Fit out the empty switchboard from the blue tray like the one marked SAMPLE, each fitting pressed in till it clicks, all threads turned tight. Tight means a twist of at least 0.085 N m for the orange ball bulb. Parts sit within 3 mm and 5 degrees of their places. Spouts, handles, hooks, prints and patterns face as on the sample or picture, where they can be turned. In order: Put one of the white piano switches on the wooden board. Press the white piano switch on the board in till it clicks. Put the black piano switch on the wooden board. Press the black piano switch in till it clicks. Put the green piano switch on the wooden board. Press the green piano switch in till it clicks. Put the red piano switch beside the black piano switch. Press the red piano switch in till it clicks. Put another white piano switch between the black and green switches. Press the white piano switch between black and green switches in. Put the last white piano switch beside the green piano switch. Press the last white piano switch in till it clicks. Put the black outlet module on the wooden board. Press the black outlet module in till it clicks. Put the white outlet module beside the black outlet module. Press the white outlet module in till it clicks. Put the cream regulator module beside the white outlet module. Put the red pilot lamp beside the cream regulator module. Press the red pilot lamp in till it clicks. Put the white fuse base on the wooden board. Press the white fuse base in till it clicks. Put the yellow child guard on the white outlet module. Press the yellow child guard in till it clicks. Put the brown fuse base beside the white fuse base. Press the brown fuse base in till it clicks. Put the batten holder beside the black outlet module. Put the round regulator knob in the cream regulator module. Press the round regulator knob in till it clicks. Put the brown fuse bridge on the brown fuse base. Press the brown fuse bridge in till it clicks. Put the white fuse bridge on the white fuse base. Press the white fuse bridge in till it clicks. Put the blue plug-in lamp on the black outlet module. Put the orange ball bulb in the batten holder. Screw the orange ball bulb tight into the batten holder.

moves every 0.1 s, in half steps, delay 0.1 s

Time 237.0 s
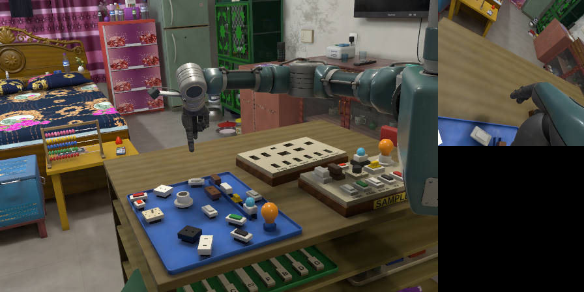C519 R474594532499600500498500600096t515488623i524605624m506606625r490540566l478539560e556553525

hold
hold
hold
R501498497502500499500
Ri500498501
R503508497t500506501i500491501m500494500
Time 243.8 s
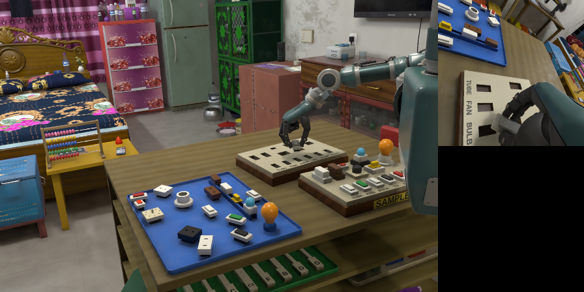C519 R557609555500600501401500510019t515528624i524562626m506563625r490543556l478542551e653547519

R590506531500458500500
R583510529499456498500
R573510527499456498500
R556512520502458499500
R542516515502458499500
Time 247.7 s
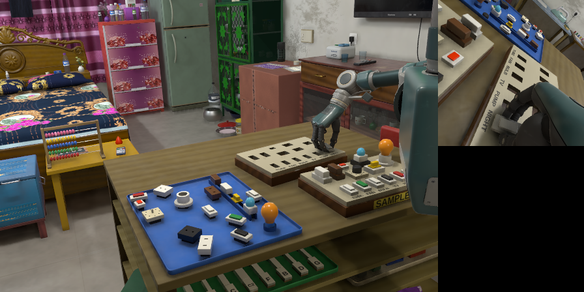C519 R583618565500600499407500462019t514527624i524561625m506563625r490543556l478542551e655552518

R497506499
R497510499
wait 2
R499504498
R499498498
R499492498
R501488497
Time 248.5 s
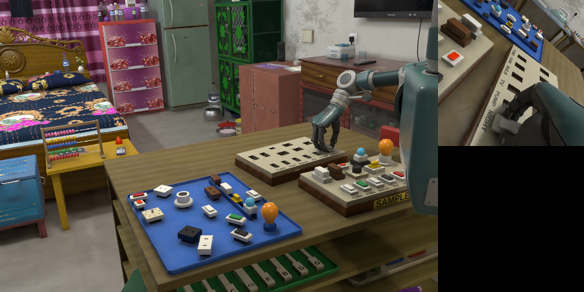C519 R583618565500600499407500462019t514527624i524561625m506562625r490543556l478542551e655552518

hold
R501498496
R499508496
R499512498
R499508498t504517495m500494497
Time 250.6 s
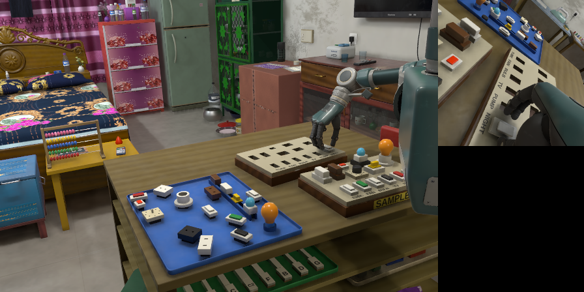C519 R582615565500600499407500462035t514520624i524570625m507571625r490542557l478541551e655551518

R463498492503500501500r500497505l501498506
R474504492503500501500r500498504l501500503
R488516496l500501503
R495530498t501502500r500500502l500500502e493510505
R502542499l500500502
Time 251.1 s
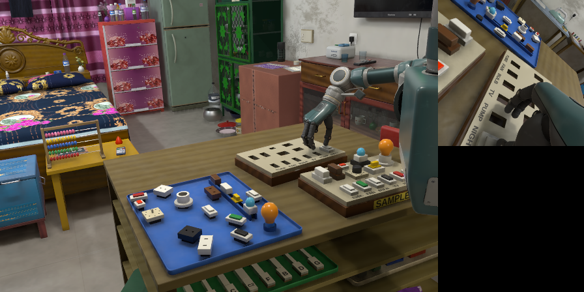C519 R575614564499600502407500463040t515518624i524573625m507573625r490539564l478540558e653551519

R504550501t501505500r500501501
R505550502r500501501
R505550502t501506501r500501501
Rt500506501
Rt499507502
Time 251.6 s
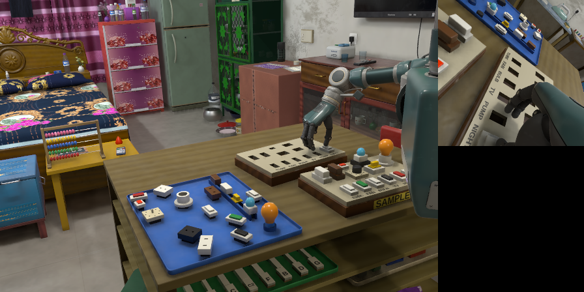C519 R575615564502600503407503463040t516518623i524573625m507573625r490540566l478539559e652551521

hold
R503524497t498508502
R502480495
R492454484495496510500
R478446463497494510500t499503499
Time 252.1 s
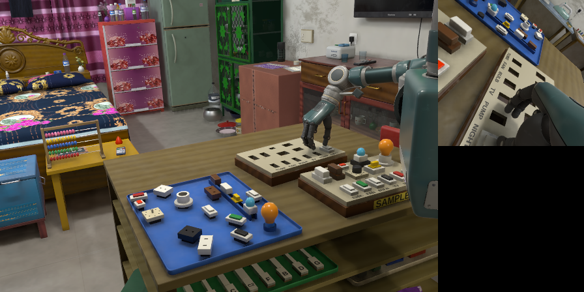C519 R575613565502600502407503462034t515524625i524573625m507573625r490540566l478539559e652551520

R463460433499492504500t500497499
R450478416501490502500t500495499
R441488407501490502500
R437494404498490501500
R437496402498490501500e486504514
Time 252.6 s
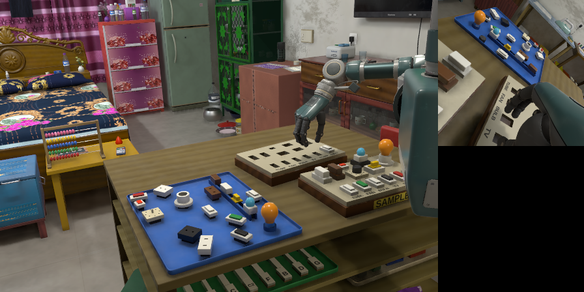C519 R564605547499600502410500455037t514521624i524573625m507573625r490540566l478539559e654550519

R439498403498490501500
R439498403501488502500
R439502401500488500500
R437502402498490501500
R437502402498490501500
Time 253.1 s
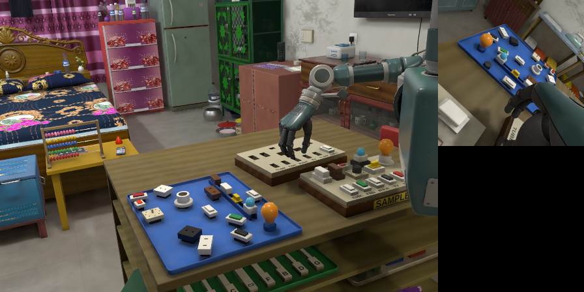C519 R548605523499600501415500447037t514521624i524573625m507573625r490540566l478539559e648550523

R439504403501490502500
R439506401501490502500
R439506403498490501500
R439506403498490501500
R441508402500490500500
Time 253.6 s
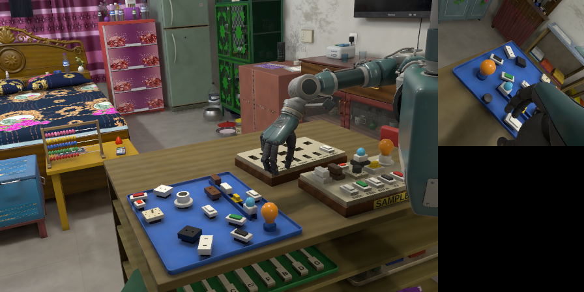C519 R532606499499600500420499440037t514521624i524573625m507573625r490540566l478539559e632551532

R440510400501490502500e396510525
R439510401501490502500e385506518
R439512403500490500500
R440516405500490500500
R442518404500490500500
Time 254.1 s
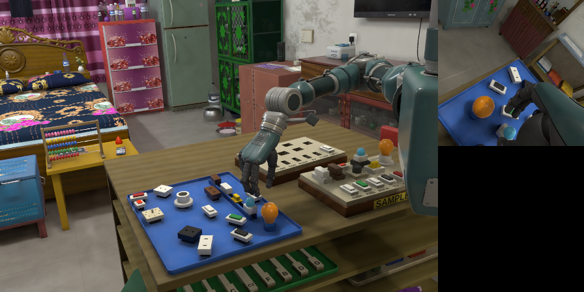C519 R516609474499600501426500433037t514521624i524573625m507573625r490540566l478539559e603553537

R445522407501490502500
R450524416499490503500e398514477
R462528435499490503500
R474530456500490500500
R487526475500492500500
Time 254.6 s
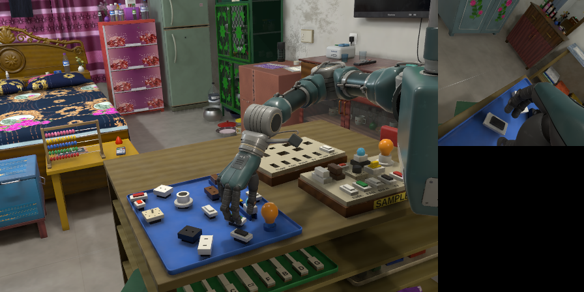C519 R504615455499600500432499427037t514521624i524573625m507573625r490540566l478539559e576557533

R496516489
hold
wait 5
R503500497
hold
hold
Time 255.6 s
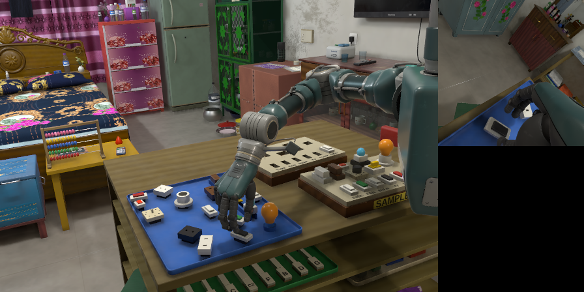C519 R503618453499600500434499425037t514521624i524573625m507573625r490540566l478539559e572559532

hold
R502520499
R502538499501498502500
R502542499
R499528498t501503500i500497500m500497500
Rt501505500i500495500m500495500
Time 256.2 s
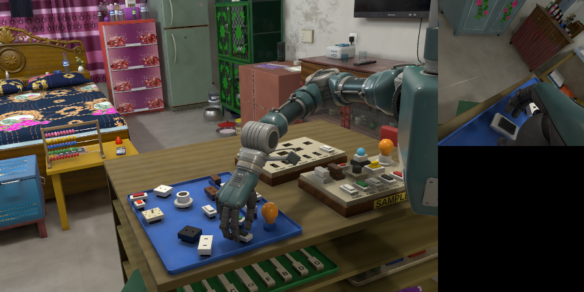C519 R503625453498600500435499424037t514521624i524573625m507573625r490540566l478539559e572562532

Ri500495500m500495500
Rt500505500i500495500m500495500
Rt500504500i500495500m500495500
R501498497t500504500i500495500m500495500
Rt500504500i500495500m500495500
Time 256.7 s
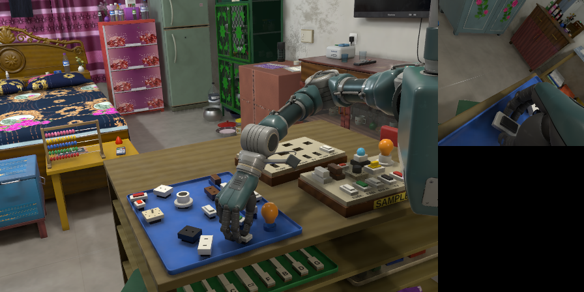C519 R502626453498600500435499424023t515527624i524565626m507565625r490540566l478539559e572563531

Rt500501500i500499500m500499500
Rt500508498i499497499m500497498r500500499l501500499
Rt501515496i499494498m499495497r500500497l501500497
R502488499t502518494i499492497m499492496
R502472499502502499500r500500497
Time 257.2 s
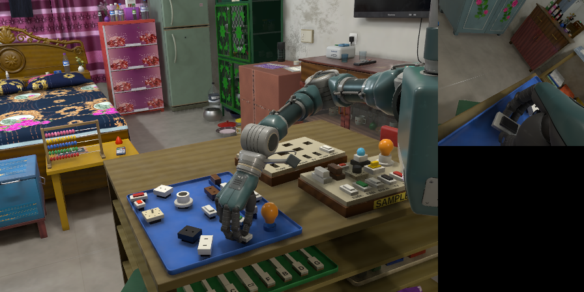C519 R502626453498600500435499424020t515529624i524564626m506564625r490540564l479540558e572563531

R507452508502504499500t502517495i499491497m500491497r500500497l500500498
R517436524500508500500l500500498
R530430547500508500500r500500497l501501498
R542436568500508500500r500500497l501501498
R551450582500508500500
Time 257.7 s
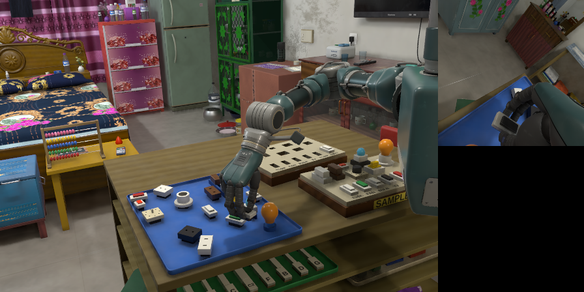C519 R507612460498600501431499428019t515529624i524563625m507563625r490540560l479540555e579557534

R556464590499508498500t501517495r500501498l500500498
R555474593499508498500
R556480595499508498500
R558486594500508500500r499501499l500501499
R558490594502508499500
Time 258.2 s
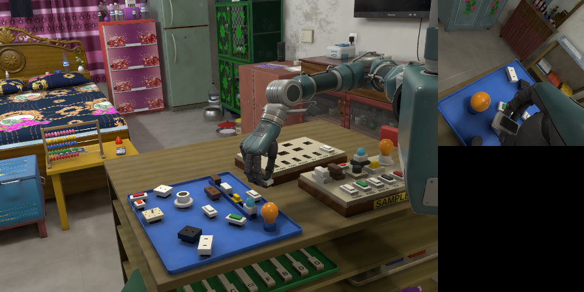C519 R521604483498600500426499433019t515529624i524563625m507563625r491541558l479540552e608553537

R558494594502510499500
R556498595500510500500r500501499l500501499
R558502596500508500500e584496474
R558502596501508497500e573500473
R556504597501508497500e563502473
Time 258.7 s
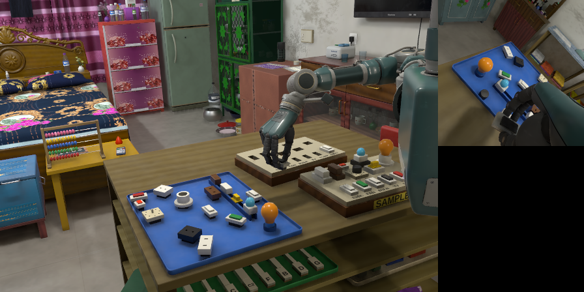C519 R535604508498600500421499439019t515529624i524563625m507563625r490542556l478542551e632550531

R556506597500508500500e553498476
R558510596500508500500e546498475
R558510596502508499500e537500480
R558514596501508497500e527504486
R556516595501508497500
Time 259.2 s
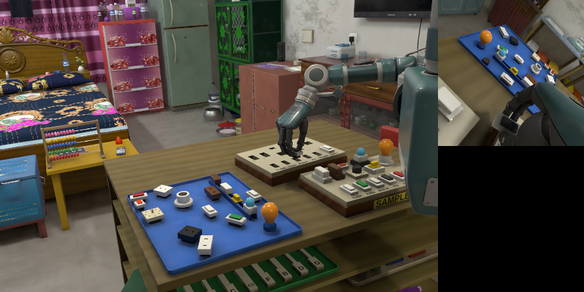C519 R550606533499600500417499444019t515529624i524563625m507563625r490542556l478542551e645550525

R554520589502510499500
R549522582502510499500
R541522566500508500500
R528522547500508500500
R516520526
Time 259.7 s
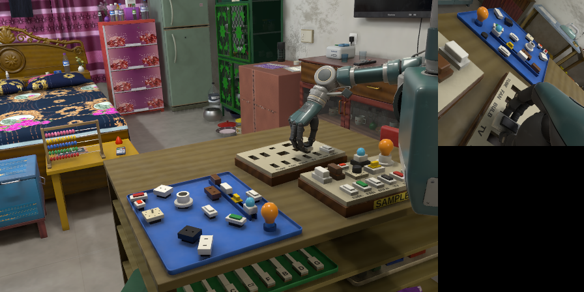C519 R562611553499600500413499451019t515529624i524563625m507563625r490542556l478542551e648551523

R505512509502504499500
hold
hold
hold
R502506499499500498500
R504512499
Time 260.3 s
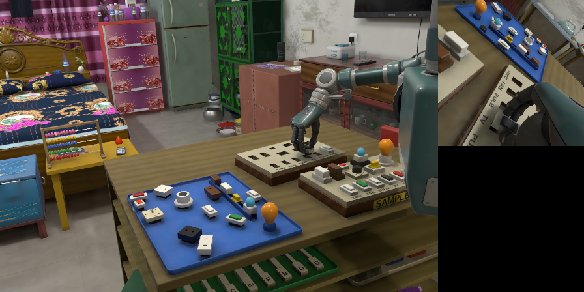C519 R564614556499600501412499453019t515529624i524563625m507563625r490542556l478542551e648550523

R501514497499500498500
R501514497
R499514498
R501514497
R501508497
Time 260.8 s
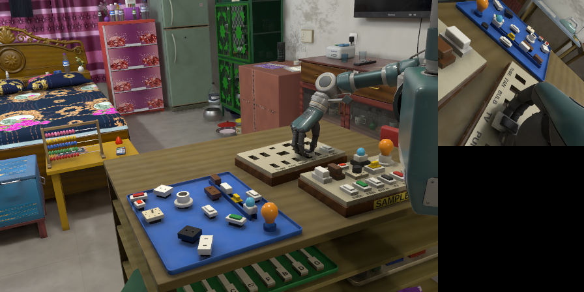C519 R564617556500600500412500453019t515529624i524563625m507563625r490542556l478542551e647550524

hold
Rt503517495r500501499
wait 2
R501500497t501509498i499495499m500496499
R501498497t499500500i500499500m500499500r500499500
Rt500499500i500501500m500501500
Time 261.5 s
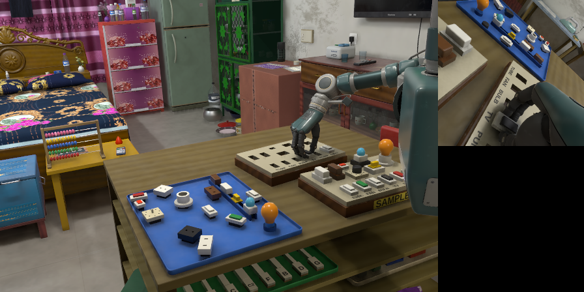C519 R564618556500600500412500453020t516529624i524564625m507564625r490543556l478542551e647550524

R501496497t500499500i500502500m500502500
Rt500498500i500502500m500503500
R499494498t500498500i500503500m500503500
R499484496t500493500i500507500m500507500r500499504l500498503
R494476496t500495500r500499503l500499503
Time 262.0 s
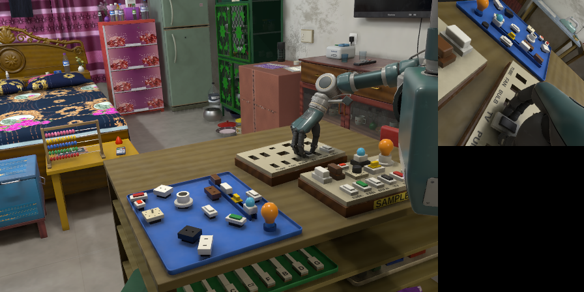C519 R564617556500600500412500453026t515526624i524567625m507567625r490542556l478542551e648550524

R481476490t500496500r500499507l501498506
R467484486l500499503
R465494485l500500503
R474502488503500501500i499500500r500500502l500500502
R487514494r500500502
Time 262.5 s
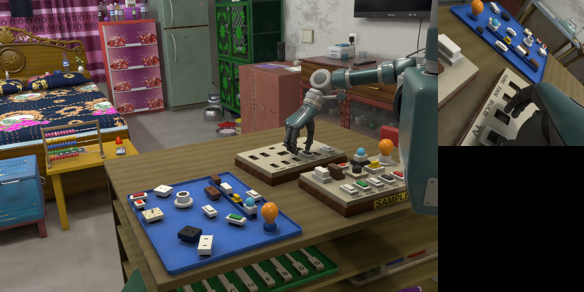C519 R558614554500600500412500453036t515521624i524573625m507573625r490541563l478540557e645550525

R499526496
R502538499r500500502l500500501
R504548501
R504548501
Rt500502501l501499501
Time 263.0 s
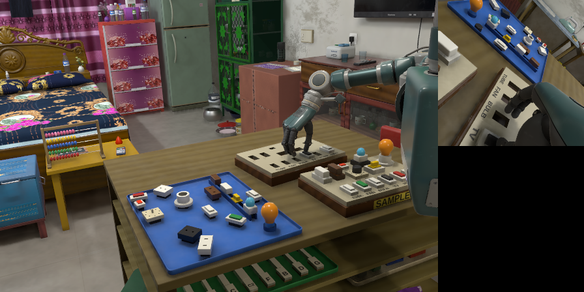C519 R557614554500600503411502454038t515520623i523573625m507573625r490540566l478540559e644550526

hold
Rt499502502
hold
R503522497
R502480495t498502502e514506493
